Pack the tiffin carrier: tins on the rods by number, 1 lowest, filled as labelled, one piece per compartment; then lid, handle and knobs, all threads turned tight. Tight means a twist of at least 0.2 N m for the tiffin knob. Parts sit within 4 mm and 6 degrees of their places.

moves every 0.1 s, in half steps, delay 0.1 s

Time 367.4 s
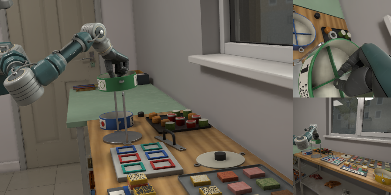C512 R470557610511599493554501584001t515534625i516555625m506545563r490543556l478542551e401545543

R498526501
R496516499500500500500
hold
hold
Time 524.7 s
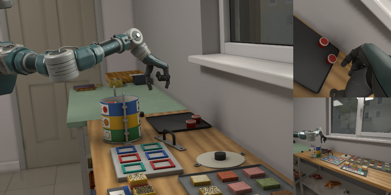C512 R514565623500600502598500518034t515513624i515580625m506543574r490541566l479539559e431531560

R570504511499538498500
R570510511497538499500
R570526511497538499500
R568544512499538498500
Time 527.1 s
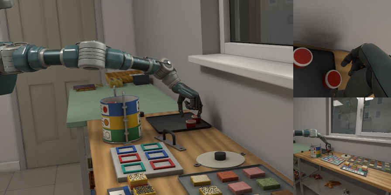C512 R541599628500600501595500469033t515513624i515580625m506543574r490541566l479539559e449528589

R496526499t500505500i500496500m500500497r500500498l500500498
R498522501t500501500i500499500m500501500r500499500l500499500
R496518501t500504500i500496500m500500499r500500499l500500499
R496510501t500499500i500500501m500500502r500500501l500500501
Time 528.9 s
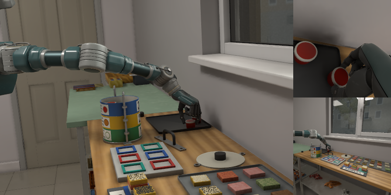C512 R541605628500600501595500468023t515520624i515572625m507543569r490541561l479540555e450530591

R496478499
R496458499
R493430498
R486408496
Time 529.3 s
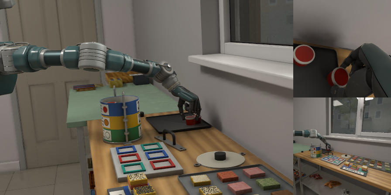C512 R541599628500600501595500468023t515520624i515572625m507543568r490541561l479540555e449529589

R471394491500502500500
R457396486500504500500
R442404480498504501500
R427416475498504501500
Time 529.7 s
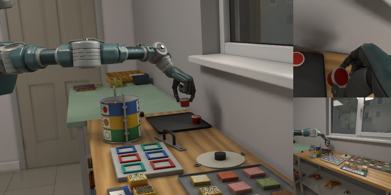C512 R534578626501600501594500467023t515520624i515572625m507543568r490541561l479540555e446526581

R413432471500506500500
R404446468501508502500
R399460466501508502500
R394468466499508503500
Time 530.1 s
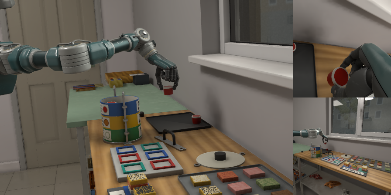C512 R517565619501600501593500462023t515520624i515572625m507543568r490541561l479540555e438528568

R392472464499508503500
R392474464499506503500e450538454
R392474464501506502500e448544457
R392474464501508502500e451540464
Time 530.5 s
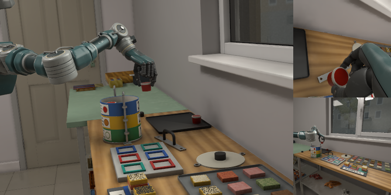C512 R495559611501600501591499458023t515520624i515572625m507543568r490541561l479540555e427533557

R392476464499508503500e449526465
R394480466499508503500e444512461
R406504468499506503500e431490455
R420530473499506503500e424478453
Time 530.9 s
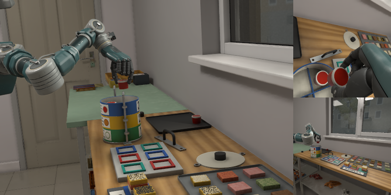C512 R473554604501600501588499453023t515520624i515572625m507543568r490541561l479540555e416539549

R450542484e439476465
R479538495e463478479
R496524501e485484493
hold
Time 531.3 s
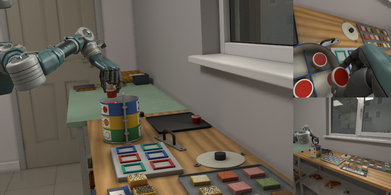C512 R465562600500600500587500451023t515520624i515572625m507543568r490541561l479540555e405535542

hold
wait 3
R499500503
R501502504
hold
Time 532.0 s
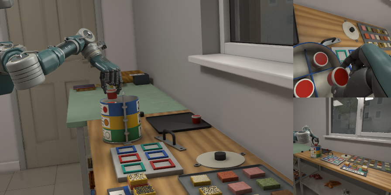C512 R465563600500600500587500451023t515520624i515572625m507543568r490541561l479540555e404534542

hold
hold
R498512501
R498528501502500499500
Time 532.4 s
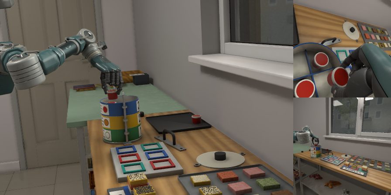C512 R465563601500600500587500451023t515520624i515572625m507543568r490541561l479540555e404534542

R498540501
R496544501
R499542503
R499536503
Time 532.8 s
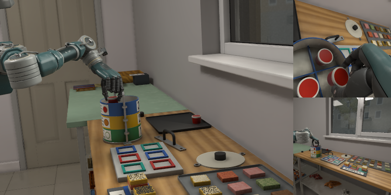C512 R465571601500600501587500451023t515520624i515572625m507543568r490541561l479540555e402533541

R499526503
R498518501t500504500i501497500
Rt500501500i500499500
Rt500499500i500501500
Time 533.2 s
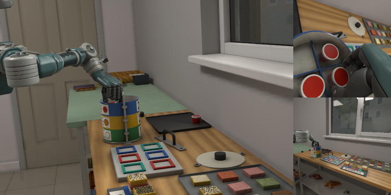C512 R465577601500600501587500451023t515520624i515572625m507543568r490541561l479540555e402532540

Rt500498500
Rt500498500i500502500
Rt500497500i500502500
Rt500497500i500503500
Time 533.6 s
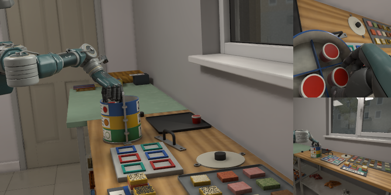C512 R465577601500600501587500451026t515518624i515574626m507543568r490541561l479540555e401532540

Rt500499500i500503500m500500501r500500501l500500501
Rm500500503r500500502l500499502
Rm500500504l500498503
Rm500500504r500500502l501499503
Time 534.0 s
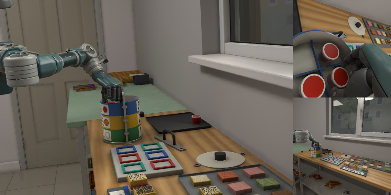C512 R465577601500600501587500451029t514516624i515577626m507543571r490541562l478539557e401532540

Rr500500502
Rm500500502r500500502l501500502
Rr500500502l500500501
Rl500500501
R499496503r500499501
R499482503e500510500
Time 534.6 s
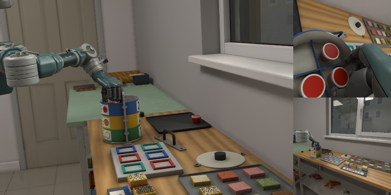C512 R465577601500600501587500451029t514516624i515577626m507543574r490541565l479539560e401532540

R499462503
R509434507
R522420515500496500500t500498500i500503500
R551432531500492500500t500497500
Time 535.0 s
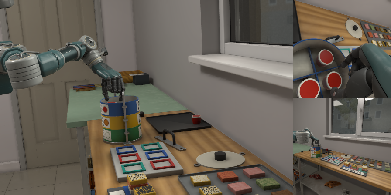C512 R467567601500600501587500451029t514516624i515577626m507543574r490540566l479539560e403533541

R576460545500490500500
R591492552500490500500t501498500
R593514554501488497500e565492545
R593526554501488497500e561496546
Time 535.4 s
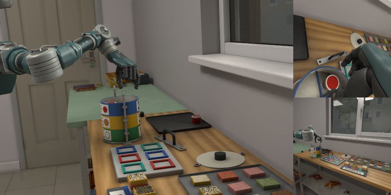C512 R483561611500600502591501458034t515513624i515580626m507543574r490540566l479539560e417530549

R593526554501488497500
R593526552501488497500
R593528552501488497500
R593528552501488497500
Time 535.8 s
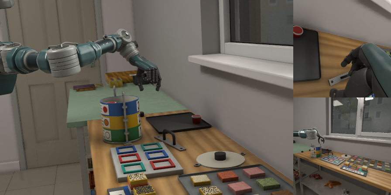C512 R503566622500600502594501466034t515513624i515580626m507543574r490540566l479539560e430529559

R593528552501488497500
R592526550501488497500
R592526550501488497500
R592528550501488497500
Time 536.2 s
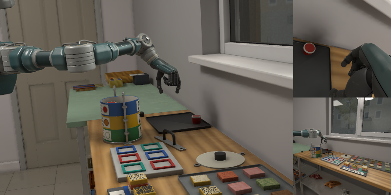C512 R523572633499600503597501474034t515513624i515580626m507543574r490540566l479539560e441528573

R590530551501488496500e544502586
R584542546501490496500e539504590
R576556541501492497500
R557574529501494497500
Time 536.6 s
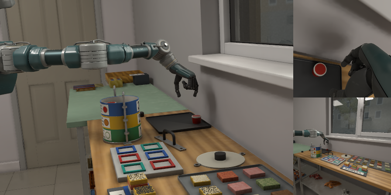C512 R542580644500600504598501482034t515513624i515580626m507543574r490540566l479539560e450528592

R536582519501494497500
R517568507
R504546501
R497522497
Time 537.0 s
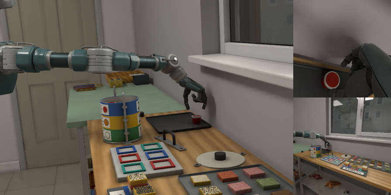C512 R549595648500600504599501486034t515513624i515580626m507543574r490540566l479539560e453534605

R496508499499500498500
R496500499
hold
hold
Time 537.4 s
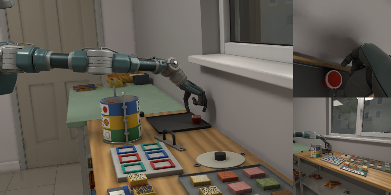C512 R549597648501600504599500486034t515513624i515580626m507543574r490540566l479539560e453536606

hold
R495496498
R493496498
hold
R496496499
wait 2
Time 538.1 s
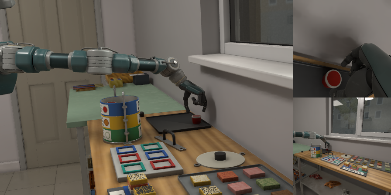C512 R549597647501600504599500485034t515513624i515580626m507543574r490540566l479539560e453535605

R496508499
R496518499t500503500i501497500
R496524501t500504500i501496500
R496524501t500505500i501495500m500500497r500501498l500501498
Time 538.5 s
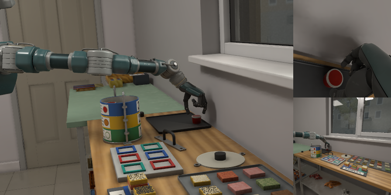C512 R549600647501600504599500485032t515514624i515579626m507543574r490540566l479539560e453536605

R496522501t500501500i500499500m499500500r500500501l501500500
R496518499t500501500m500500501r500500501
R496508499m500500502l500500501
hold
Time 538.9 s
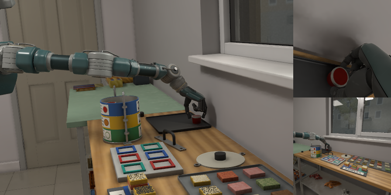C512 R549605648501600504599500485028t515517624i515577626m506543574r490540566l479539559e453538607

hold
R496498499t500502500i500497500
Rt500505500i500495500
Ri500495500
Rt500504500i500495500
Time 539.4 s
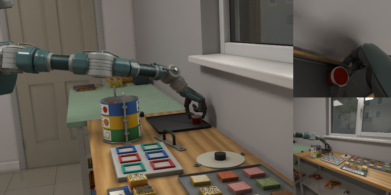C512 R549605648501600504599500485024t515519624i515574626m506543574r490540566l478539560e453539607

Ri500496499m500500499r500500499
Ri500495499m500500497r500500497l501500498
Rt500505499i500494499
Rm500500497r500500497l501500497
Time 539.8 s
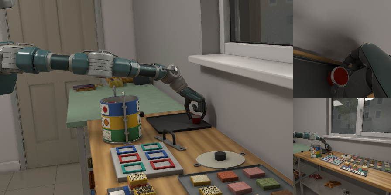C512 R549605648501600504599500485023t515520625i515572625m506543573r490540565l479539559e453539607

Rm500500497r500500497
hold
Rm500500498r500501498l500501498
R496494499
R496480499
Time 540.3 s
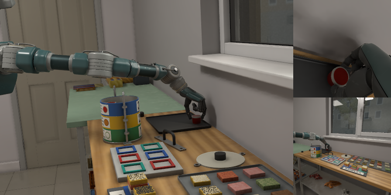C512 R549605648501600504599500485023t515520624i515572625m506543569r490541561l479540555e453539607

R493462498
R485436495500502500500
R473418490500504500500e498464465
R452418483500506500500e490460442
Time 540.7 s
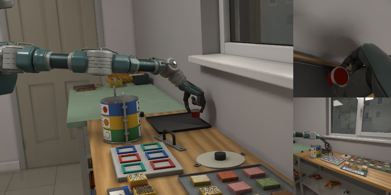C512 R548595647501600504599500485023t515520624i515572625m506543569r490541561l479540555e453536604

R429428474500508500500
R415440469500510500500
R409448466501510502500
R408454467501510502500
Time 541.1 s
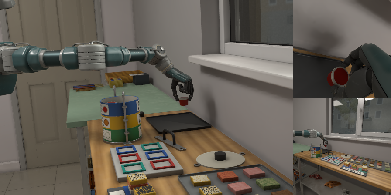C512 R534581641502600504598499479023t515520624i515572625m506543569r490541561l479540555e449529588

R408454467501512502500
R406452468501512502500
R408452467500510500500
R408452467500510500500
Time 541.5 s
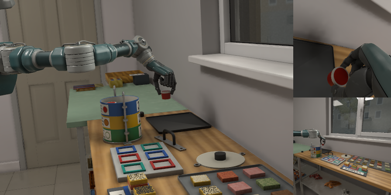C512 R512571633502600504595499470023t515520624i515572625m506543569r490541561l479540555e439528570

R408454467499510503500
R407454465499512503500
R408452467501512502500
R406452468501510502500
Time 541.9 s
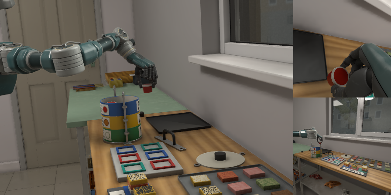C512 R494561626503600504593499462023t515520624i515572625m506543569r490541561l479540555e431529560

R408460467499510503500t499505499
R417486470499510503500
R432516475499508503500
R457532486e471508478
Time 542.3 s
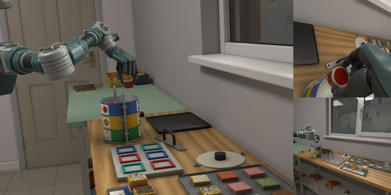C512 R478557620503600504590499457023t514520624i515572625m506543569r490541561l479540555e426529555

R481532494501502502500e483506489
R496520501e491506493
R499508503
hold
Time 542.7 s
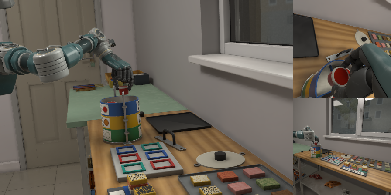C512 R475563619502600504590500455023t514520624i515572625m506543569r490541561l479540555e422531552

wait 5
R498498501
hold
hold
R501514502
R503530503
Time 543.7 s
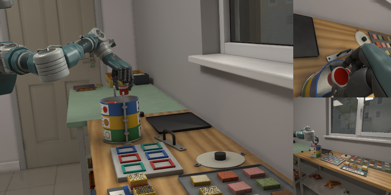C512 R475563619502600504590500455023t514520624i515572625m506543569r490541561l479540555e422531552

R503542501
R498544501
R496542501499500498500
R496536501
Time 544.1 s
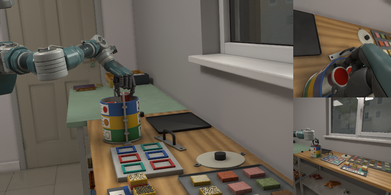C512 R476572619502600504589500455023t514520624i515572625m506543569r490541561l479540555e421530551

R498528501
R497518499t501504500i501497500
Rt500501500i500499500
Rt500499500i500501500
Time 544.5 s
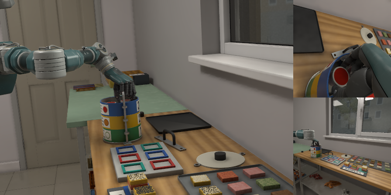C512 R476578619502600504589500455023t515520624i515572626m506543569r490541561l479540555e421530551

Rt500498500
Rt500498500i500502500
Rt500497500i500502500
Rt500497500i500503500
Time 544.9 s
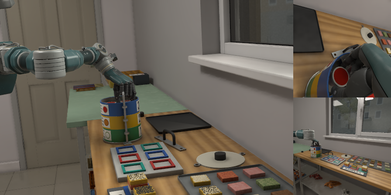C512 R476578619502600504589500455026t514518624i515574626m506543569r490541561l479540555e421530551

Rt500498500i500503500m500500501r500500501l500500501
Rm500500503r500500502l500500502
Rm500500504r500499503
Rt501500500m500500504r500499503l500500502
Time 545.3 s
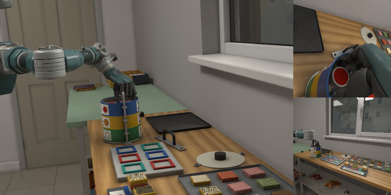C512 R476577619502600504589500455030t514516624i515577626m506543571r490541563l478540556e421530551

Rr500500502
Rm500500502r500500502l500500501
Rr500500502l500499501
hold
R498496501
R498486501l501500501
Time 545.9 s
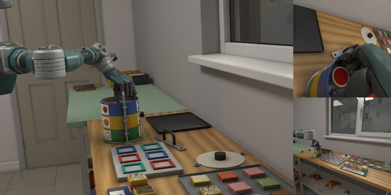C512 R476577619502600504589500455030t515516624i515578626m506543574r490540566l478540558e421530551

R498474501l501500501
R496454501
R499438503
R498432501
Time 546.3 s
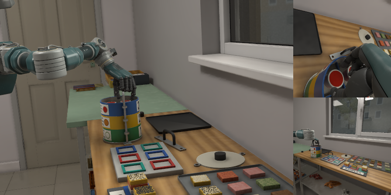C512 R476570619502600504590500455030t515516624i515578626m506543574r490540566l479540559e421530551

R498436501e510506509
R498450501
R498466501
R496484501
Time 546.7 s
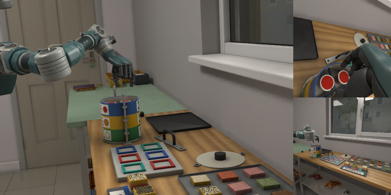C512 R476559619502600504590500456030t515516624i515578626m506543574r490540566l479540559e423530553

R496494501
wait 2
Rt500499500i500502500m500500501
Rt500493501i502509501m499501511
Rt500483501i505516501m498515535
